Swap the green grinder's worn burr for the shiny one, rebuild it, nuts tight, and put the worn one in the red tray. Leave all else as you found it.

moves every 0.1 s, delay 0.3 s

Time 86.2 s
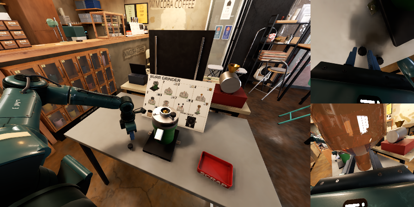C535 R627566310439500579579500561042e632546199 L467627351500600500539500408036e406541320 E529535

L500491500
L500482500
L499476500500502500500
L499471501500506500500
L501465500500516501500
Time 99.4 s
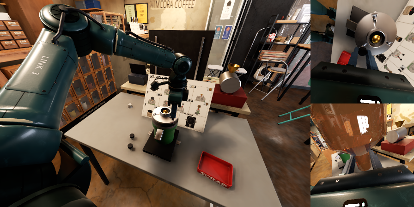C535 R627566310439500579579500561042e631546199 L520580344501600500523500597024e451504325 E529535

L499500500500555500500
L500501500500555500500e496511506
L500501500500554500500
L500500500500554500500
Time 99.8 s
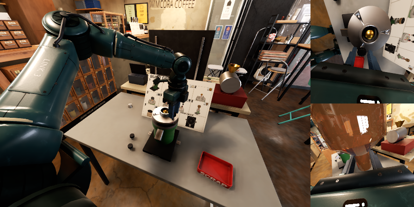C535 R627566310439500579579500561042e632546199 L520580344500600500571500571033e450507327 E529535

L500500500500554500500e498509503
L500499500500554500500
L500499500500555500500
L500500500500555500500e499507503
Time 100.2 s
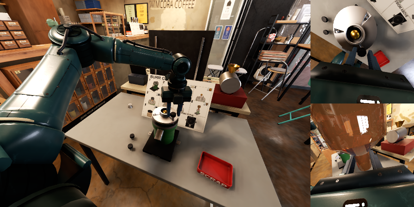C535 R627566310439500579579500561042e632546199 L520581344500600500600500495033e448513330 E529535

L499501500500554501500
L500500500500554500500
L500500500500555500500e500508503
L500500500500555500500
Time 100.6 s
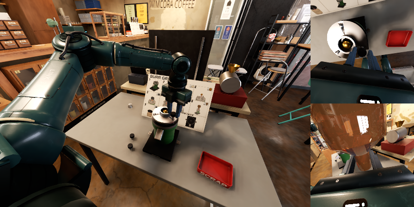C535 R627566310439500579579500561042e632546199 L520580344500600500564500423033e447516331 E529535

L500500500500554500500e500505502
L500500500500554500500
L500500500500554500500
L500500500500554500500e499505501
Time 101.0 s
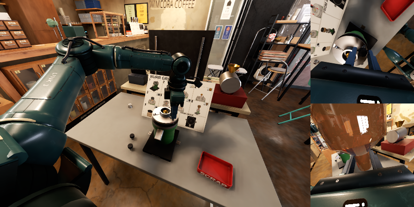C535 R627566310439500579579500561042e632546199 L520580344500600500486500401033e446520332 E529535

L500500500500555500500
L500499500500555500500
L500500500500554500500e499504501
L500500500500554500500
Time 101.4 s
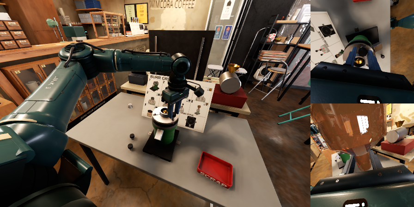C535 R627566310439500579579500561042e632546199 L520581344500600500418500443033e446523333 E529535

L500500500500555500500
L500500500500555500500e499505501
L500500500500550500482
L500500499500525500500
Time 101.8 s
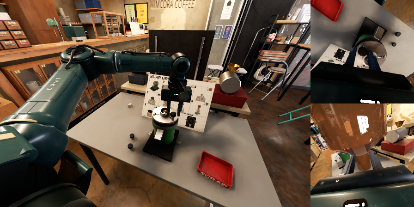C535 R627566310439500579579500561042e632546199 L520580344500600500403500523033e446525334 E529535

L500500500500497500500
L499500500500471500500
L499500500500454500500e500495499
L500500500500448500500
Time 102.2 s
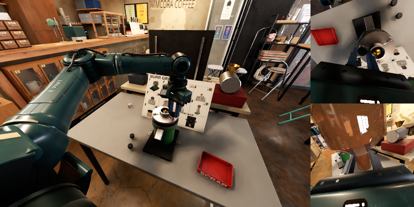C535 R627566310439500579579500561042e632546199 L520580344500600500436500577025e446527334 E529535

L500500500500447500500e499492498
L500500500500446500500
L500500500500446500500
L501500500501447500500e501493498
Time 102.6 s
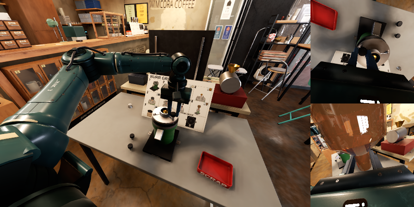C535 R627566310439500579579500561042e632546199 L520580344500600500404500528024e446526334 E529535

L501500500500447500500
L501500500500446500500e502493498
L502500500500446500500
L502500500500447500500e502492498
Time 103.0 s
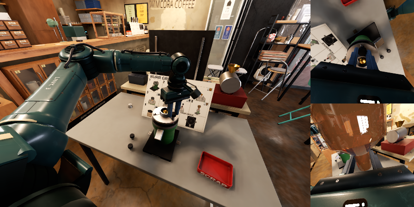C535 R627566310439500579579500561042e632546199 L520580344500600500414500449024e446523333 E529535

L502500500500447499500
L502500501500446499500
L502500501501446500500e502492497
L502500501501447500500
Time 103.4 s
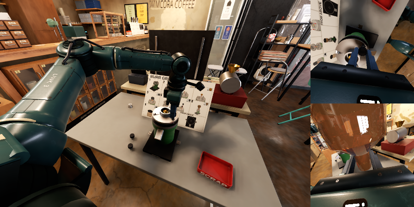C535 R627566310439500579579500561042e632546199 L520580344499600500478500403024e446520332 E529535

L502500502501447499500e502491497
L502500502501446499500
L502500502501446500500e503490496
L502500503501447500500
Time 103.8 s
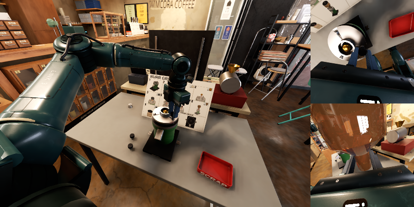C535 R627566310439500579579500561042e632546199 L520580343499600499556500417024e447517331 E529535

L501500503501447500500e503490496
L501500503501446500500
L500501503501446501500e504489495
L500501503501446501500
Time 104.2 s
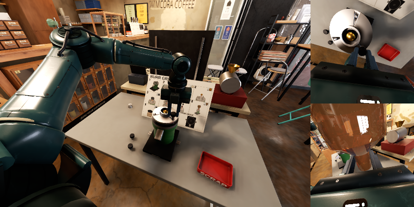C535 R627566310439500579579500561042e632546199 L520580343500600499599500483024e448513330 E529535

L500501502501446501500
L499501502501447501500e506487493
L499501502501451501500
L499501502500469501500
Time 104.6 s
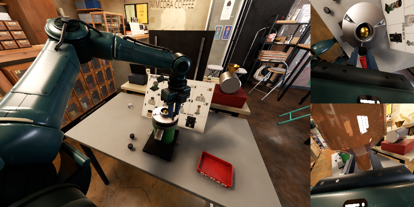C535 R627566310439500579579500561042e632546200 L520580343501600499579500561024e449509328 E529535

L499501501500489501500
hold
hold
L499501501500523501510
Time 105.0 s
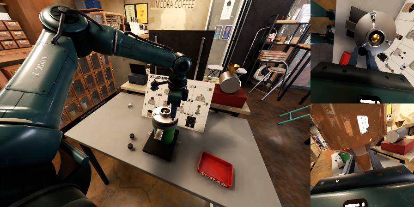C535 R627566310439500579579500561042e631546199 L520580344501600500525500597024e450504326 E529535

L499501501500546500509e496509505
L499500501500554500500
L499499500500555500500
L500500500500555500500e497510505
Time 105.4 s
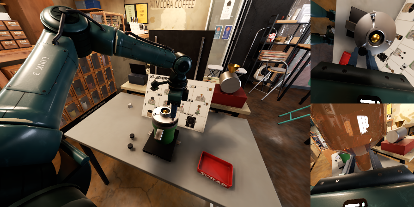C535 R627566310439500579579500561042e631546199 L520580344500600500536500593026e450505326 E529535

L500500500500554500500
L500500500500554500500
L500500500500555500500e498509504
L500500500500555500500
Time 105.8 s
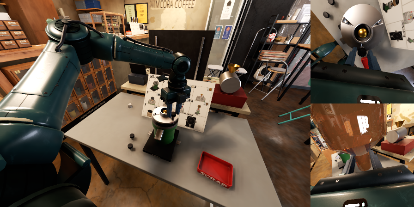C535 R627566310439500579579500561042e632546199 L520580344500600500593500536033e448510328 E529535

L500500500500554500500
L500500500500554500500e500508503
L500500500500555501500
L501500500500555500500
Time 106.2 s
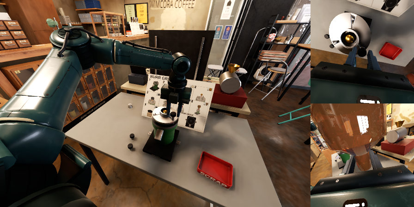C535 R627566310439500579579500561042e632546199 L520580344500600500589500455033e447514330 E529535

L500500500500554500500e499506502
L499500500500554500500
L500499499500555500500
L500500500500554500500e500506502
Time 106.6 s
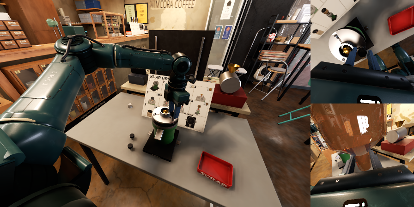C535 R627566310439500579579500561042e631546199 L520580344500600500527500404033e446519332 E529535

L500500500500554500500
L500500500500555500500
L500500500500555500500e499504501
L500500501500554500500
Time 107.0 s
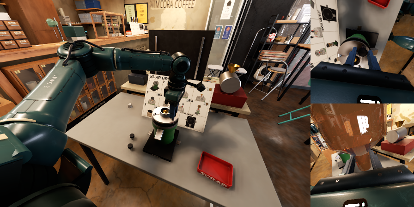C535 R627566310439500579579500561042e632546199 L520580344500600500447500415033e446521333 E529535

L500500500500554500500
L500500500500554500500e500504501
L500500500501555500500
L500500500501555500500
